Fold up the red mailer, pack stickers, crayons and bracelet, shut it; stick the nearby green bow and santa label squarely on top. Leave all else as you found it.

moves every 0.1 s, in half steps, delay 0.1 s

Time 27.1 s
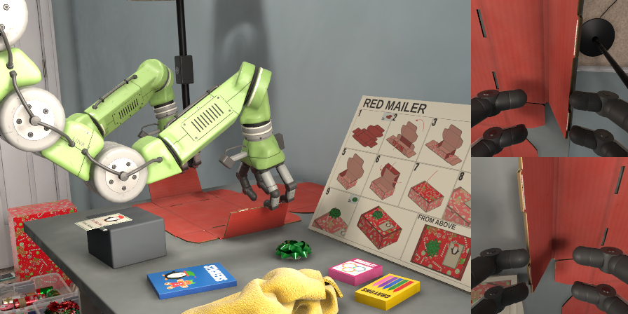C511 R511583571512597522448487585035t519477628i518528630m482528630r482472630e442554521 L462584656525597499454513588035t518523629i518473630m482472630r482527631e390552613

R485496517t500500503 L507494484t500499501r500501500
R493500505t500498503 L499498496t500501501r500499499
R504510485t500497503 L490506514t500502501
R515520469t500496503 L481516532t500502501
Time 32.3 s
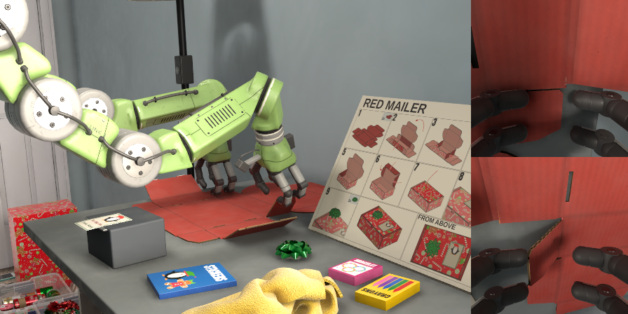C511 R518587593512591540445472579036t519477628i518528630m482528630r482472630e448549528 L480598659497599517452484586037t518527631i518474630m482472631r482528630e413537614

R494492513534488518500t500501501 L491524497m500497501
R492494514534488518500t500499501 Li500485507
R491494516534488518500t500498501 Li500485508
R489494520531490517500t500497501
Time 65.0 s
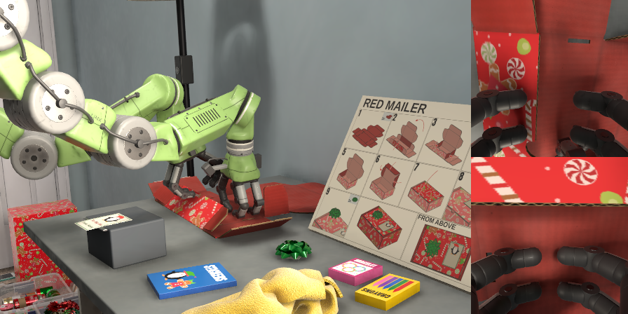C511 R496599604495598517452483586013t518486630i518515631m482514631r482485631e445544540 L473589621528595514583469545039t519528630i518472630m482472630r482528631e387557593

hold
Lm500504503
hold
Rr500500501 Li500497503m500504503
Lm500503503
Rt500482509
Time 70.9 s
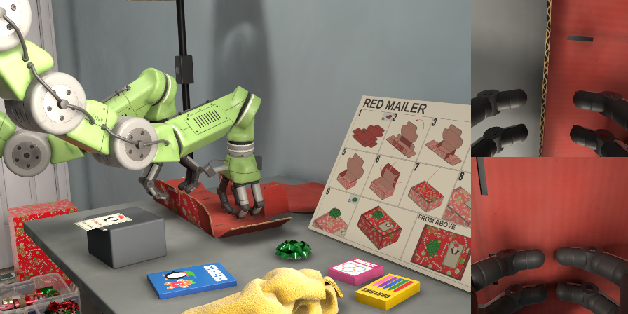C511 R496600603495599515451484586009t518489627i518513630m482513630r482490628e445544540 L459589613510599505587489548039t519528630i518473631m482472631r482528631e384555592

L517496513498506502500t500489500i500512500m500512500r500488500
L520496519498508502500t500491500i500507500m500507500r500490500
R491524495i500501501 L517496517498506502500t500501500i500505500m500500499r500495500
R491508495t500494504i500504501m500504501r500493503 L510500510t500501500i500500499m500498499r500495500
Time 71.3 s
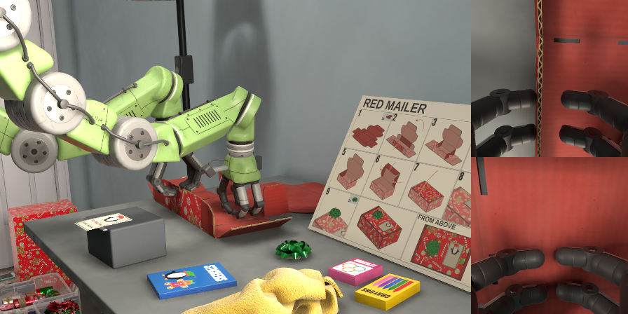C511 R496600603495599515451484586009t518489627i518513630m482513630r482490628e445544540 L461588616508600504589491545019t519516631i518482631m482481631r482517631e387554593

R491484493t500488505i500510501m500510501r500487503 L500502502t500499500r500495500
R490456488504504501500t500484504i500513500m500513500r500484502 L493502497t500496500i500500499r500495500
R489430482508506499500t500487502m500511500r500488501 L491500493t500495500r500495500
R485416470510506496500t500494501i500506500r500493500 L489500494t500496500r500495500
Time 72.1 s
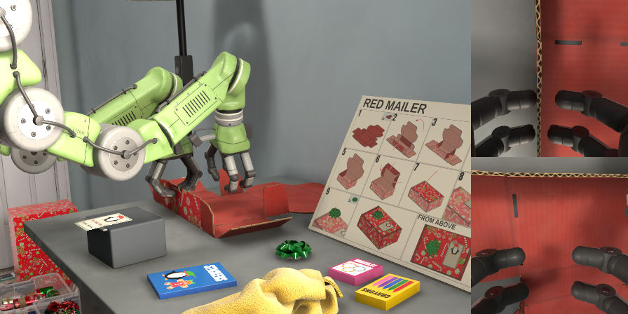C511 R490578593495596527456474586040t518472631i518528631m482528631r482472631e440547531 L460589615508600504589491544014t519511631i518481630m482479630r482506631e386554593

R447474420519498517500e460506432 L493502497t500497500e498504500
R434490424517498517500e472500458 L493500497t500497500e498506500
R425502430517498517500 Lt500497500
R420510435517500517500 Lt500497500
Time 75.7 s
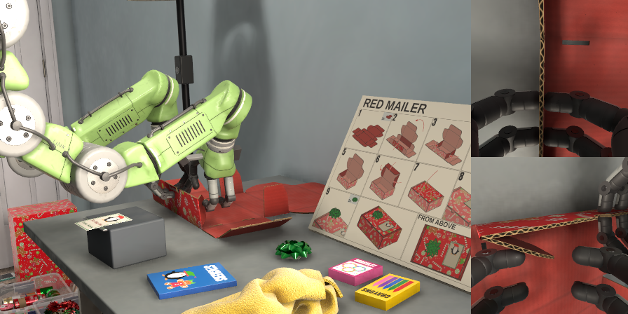C511 R478586595477585548463447576040t518472630i518528631m482528631r482472631e434554521 L459590615509600504589490545000t519501626i518486628m482486627r482501627e385556593

hold
R506496499
R527486493
R540476483
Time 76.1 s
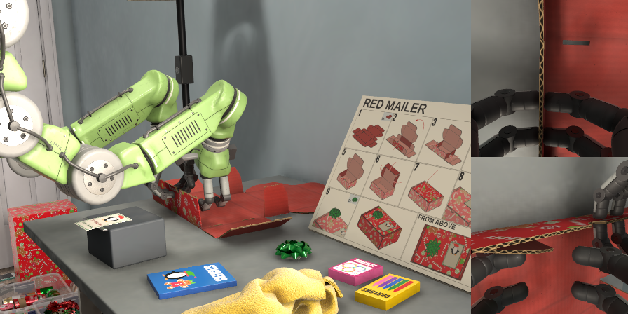C511 R476585595477585548463447576040t518472630i518528631m482528631r482472631e432554521 L459590615509600504589490545000t519501626i518486628m482486627r482501627e385556593

R544466470t501501501
R543468456498500500500
R545476445493500497500t500499500
R547490433489500496500
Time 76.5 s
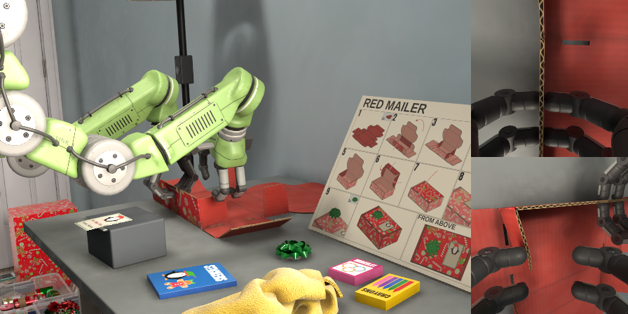C511 R486579588477585547463448577039t519473631i518528631m482528631r482472631e438550521 L459590615509600504589490545000t519501626i518486628m482486627r482501627e385556593

R550500424487500494500
R551510420484500493500e518494485
R551518420480500491500e518498487
R551526422478500490500e518502489 Le496508499
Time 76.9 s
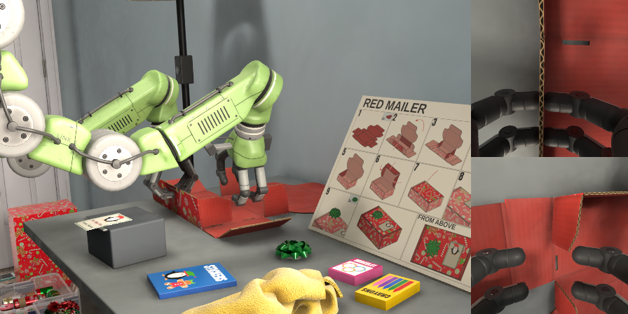C511 R496579572481590539461457581040t518472630i518528631m482528631r482472631e442548517 L459590615509600504589490545000t519501626i518486628m482486627r482501627e385556593

R552534426478500490500
R539532443482500491500
R519518470
hold
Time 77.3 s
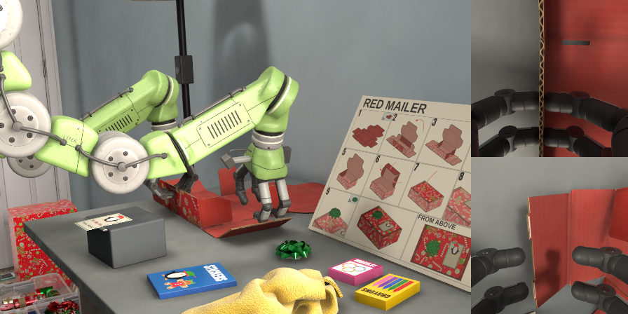C511 R505585559486595528458469585040t518472630i518528631m482528631r482472631e445548515 L459590615509600504589491545000t519501626i518486628m482486627r482501627e385556593

hold
hold
R498500502
hold
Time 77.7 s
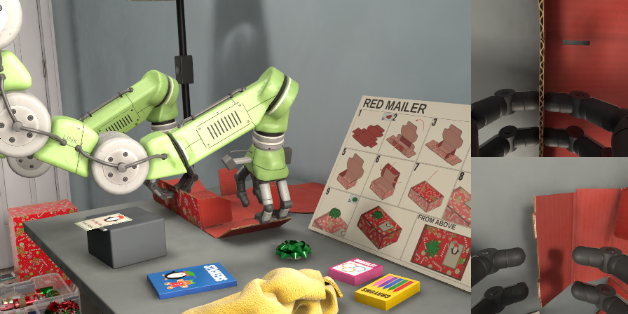C511 R506586558487596527458471586040t518472630i518528631m482528631r482472631e445548515 L459590615509600504589490545000t519501626i518486628m482486627r482501627e385556593

R501500504
R501502504
hold
hold
hold
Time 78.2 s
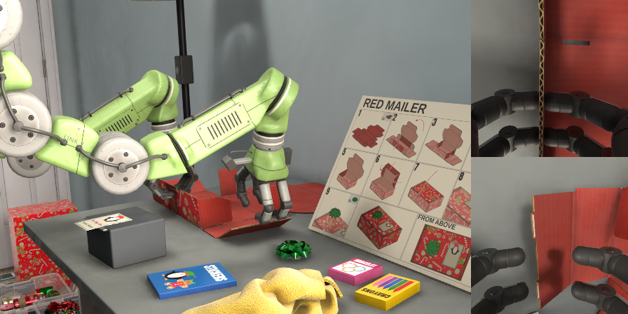C511 R506586558487596526458471586040t518472630i518528631m482528631r482472631e446549515 L459590615509600504589491545000t519501626i518486628m482486627r482501627e385556593

R498526502496500499500
R497552505491500495500
R495558505489500494500
R495542507491500493500
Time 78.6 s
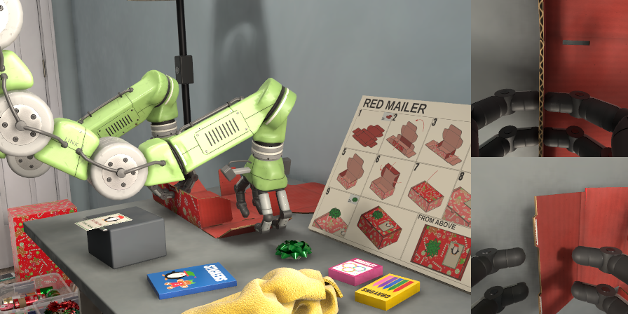C511 R506591559488596524458474587040t518472630i518528631m482528631r482472631e445551516 L459590615509600504589490545000t519501626i518486628m482486627r482501627e385556593

R494526511
R491512516
R488502524504500501500
R485498531509500505500
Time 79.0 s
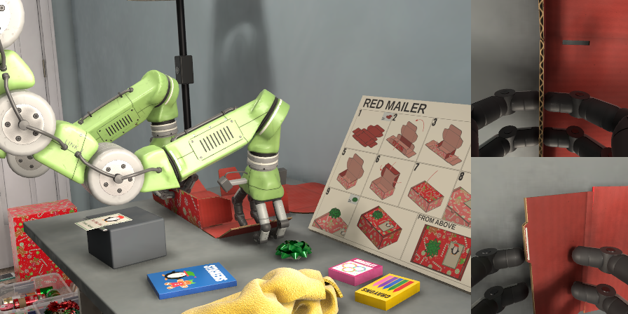C511 R505597560491598520457478588040t518472630i518528631m482528631r482472631e442553517 L459590615509600504589491545000t519501626i518486628m482486627r482501627e385556593

R484496535516500509500
R482494536522500510500
R484492535524500512500
R485490531522500510500
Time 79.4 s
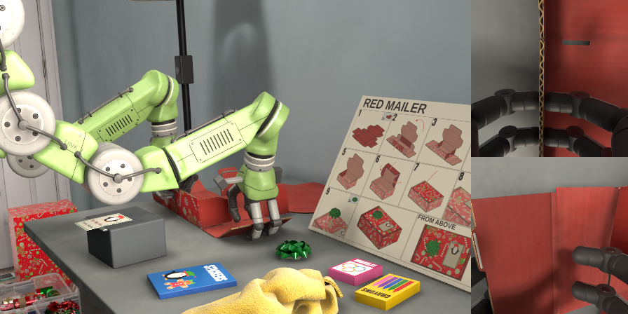C511 R501597568486594530458467585040t518472630i518528631m482528631r482472631e442553517 L459590615509600504589491545000t519501626i518486628m482486627r482501627e385556593

R488482526517500507500
R489476520511500506500
R493466516509500505500t500501500
R493464516
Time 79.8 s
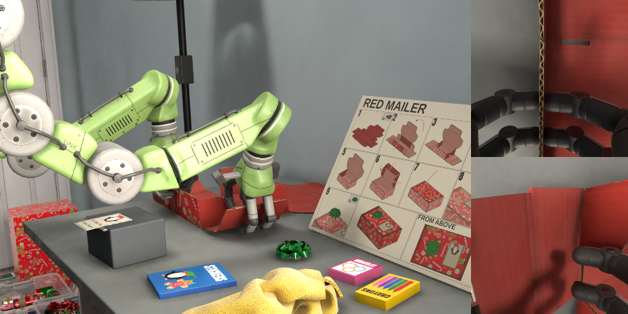C511 R498592573480589541461454580041t518471630i518528631m482528631r482471631e442553517 L459590615509600504589491545000t519501626i518486628m482486627r482501627e385556593

R490460522500500500500t500502500r500502500
R485462529496500499500
R482464536491500497500t500502500
R481470540489500496500r500502499
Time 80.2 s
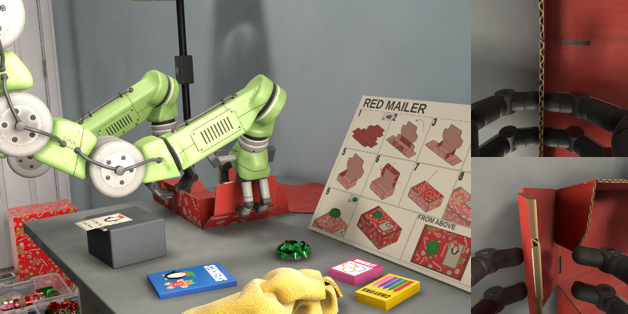C511 R496584578481589541461454580041t518471631i518528631m482528631r482472631e443550518 L459590615509600504589491545000t519501626i518486628m482486627r482501627e385556593

R479474542487500494500t500503500
R479478544487500494500
R479486544487500494500
R479492544489500494500r500499501
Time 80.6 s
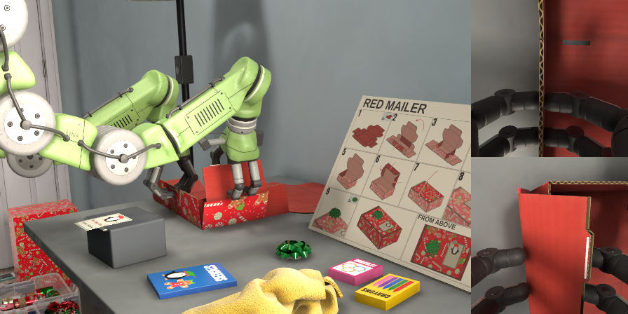C511 R492579586484593533459463584039t518473631i518528631m482528631r482473630e442547524 L459590615509600504589491545000t519501626i518486628m482486627r482501627e385556593

R481496540487500494500
R482500538487500494500
R485504531486500492500
R486508527487500494500t500502500
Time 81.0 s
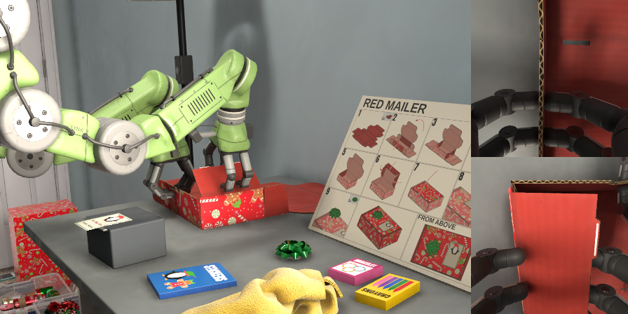C511 R489578593489596524458473587040t518472631i518528631m482528631r482471631e441544531 L459590615509600504589490545000t519501626i518486628m482486627r482501627e385556593

R489508520491500497500t500502500
Rr500503500
Rr500504499
Ri500498499m500498499r500502499
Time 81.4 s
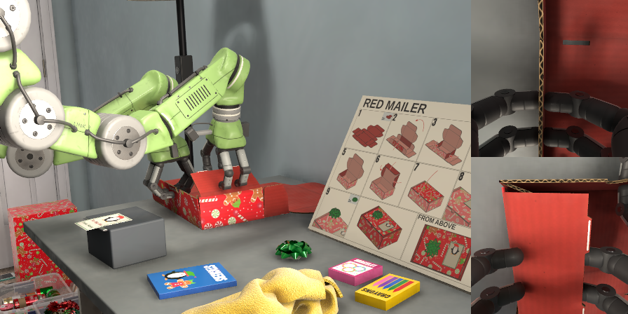C511 R488579595491598518457480588042t518470630i518528631m482528631r482469631e441542534 L459590615509600504589490545000t519501626i518486628m482486627r482501627e385556593

Rt500506498i500492497m500492497r500507497
Rt500510497i500487495m500487495r500512496
R496504503504500501500t500511497i500487495m500486495r500514496
R499502496509500505500t500508499i500493497m500493497r500509498
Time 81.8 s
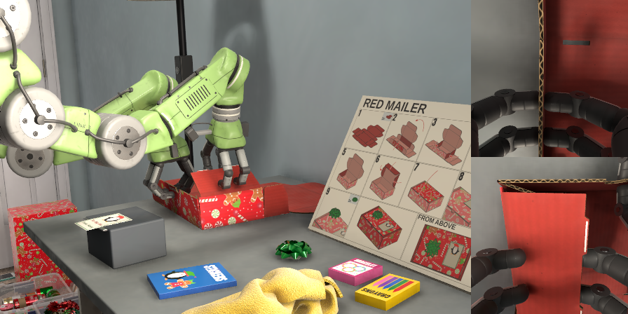C511 R488578595491598518457480588031t518474628i518521628m482521628r482474628e441542535 L459590615509600504589490545000t519501626i518486628m482486627r482501627e385556593

R507496483520500511500t500503502i500499500m500499500r500504501
R513488471531502515500t500499502i500503501m500503501r500500502
R519482458536502518500t500497502i500504501m500504501
R524480449538500518500t500496502i500505502m500505502r500497502
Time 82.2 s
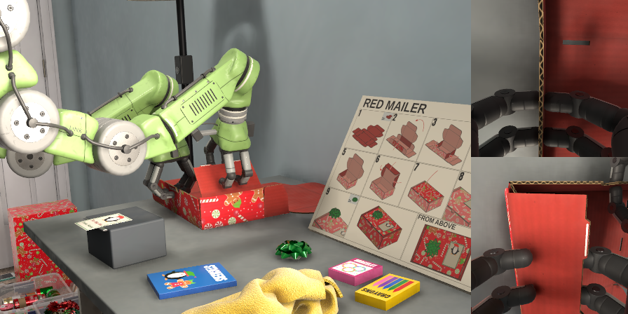C511 R489576592485593533459464584026t518478629i518519628m482519628r482479628e442544529 L459590615509600504589490545000t519501626i518486628m482486627r482501627e385556593

R528478440538500518500t500503501i500498501m500498501r500499501
R530478438531500517500t500497501i500506502m500506502r500494502 L496520499
R524476453511500506500t500496501 L498512500
R513484480498500498500r500496501 L500510500
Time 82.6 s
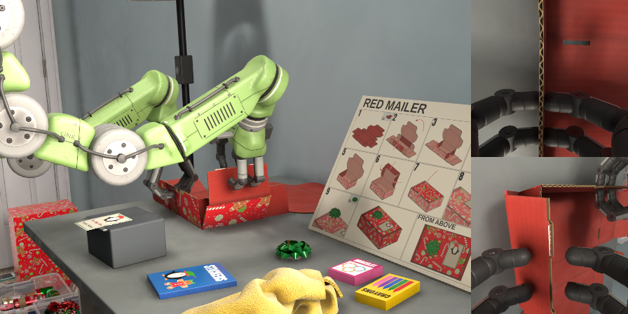C511 R494572581475582552465442573029t518477630i518522630m482522630r482476630e444545518 L459590615509600504589491545000t519501626i518486628m482486627r482501627e385556593

hold
R498500500
L496510499
hold
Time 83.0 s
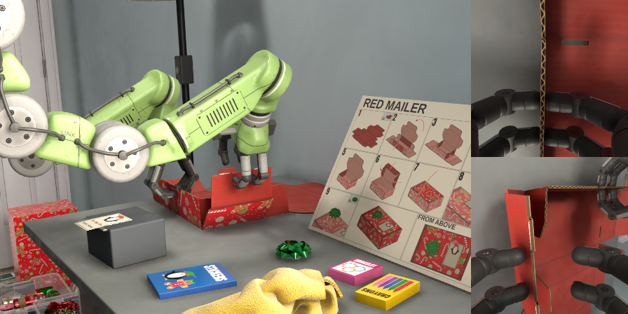C511 R496570579476582551464443574040t518472631i518527631m482527631r482472630e445544517 L459590615508600504589491545000t519501626i518486628m482486628r482501628e385556593

L500500500500500500500
hold
L500500500
Lt500494496i500516491
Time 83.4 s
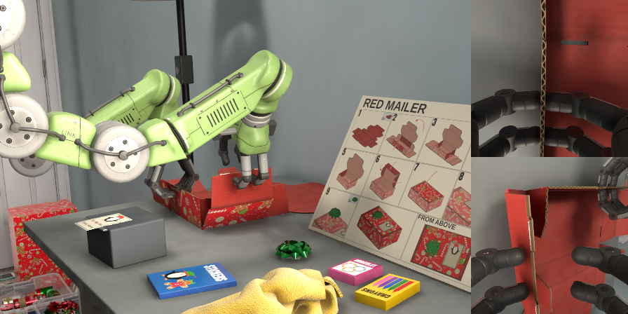C511 R496570579476582551464443574040t518472631i518527631m482527631r482472630e445544517 L459590615508600503589491545000t519501627i518486629m482486628r482501628e385556593

hold
hold
R499494496498500498500
R499486492491500495500 L498502500502502500500t500495496i500514492m500513493r500485490
